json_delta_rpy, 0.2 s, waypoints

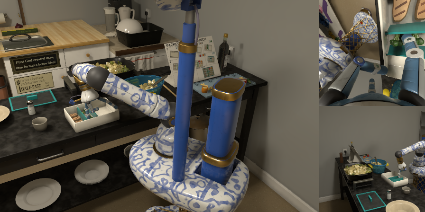R 486 12 907, -41 3 -91, 38 -90 -20, 127, tips 0 29 108, 71 41 147, -90 52 134. Base. Camera -422 919 1690, 44 -75 -50, -85 -52 2

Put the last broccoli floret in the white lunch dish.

{"arm": {"position": {"x": -0.3, "y": 0.2, "z": -16.7}, "rotation": {"roll": 0.0, "pitch": -0.3, "yaw": 0.0}, "thumb": {"thumb_x": 0.0, "thumb_y": 0.7, "thumb_z": -0.2}, "index": {"index_x": 0.3, "index_y": 0.1, "index_z": 0.0}, "middle": {"middle_x": 0.0, "middle_y": -0.1, "middle_z": 0.1}}}
